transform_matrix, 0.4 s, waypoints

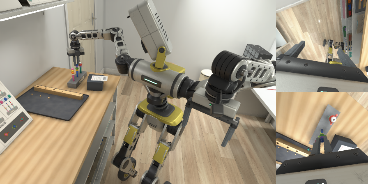R 28 -681 146, 0 0 -100, -94 33 0, 12. L 384 348 374, 0 0 -100, 0 -100 0, 110. Base. Camera 859 404 742, -72 -46 -52, -58 81 10
right matrix: -0.328 -0.945 0.000 0.028 -0.945 0.328 0.000 -0.681 0.000 0.000 -1.000 0.146; gripper: 0.012
left matrix: 1.000 0.001 0.001 0.384 0.001 -1.000 0.000 0.348 0.001 0.000 -1.000 0.374; gripper: 0.110
base: 0.000 0.000 0.000

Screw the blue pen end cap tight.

right matrix: -0.895 -0.445 -0.001 0.028 -0.445 0.895 -0.002 -0.681 0.002 -0.002 -1.000 0.142; gripper: 0.009
left matrix: 1.000 0.001 0.000 0.384 0.001 -1.000 0.000 0.348 0.000 0.000 -1.000 0.374
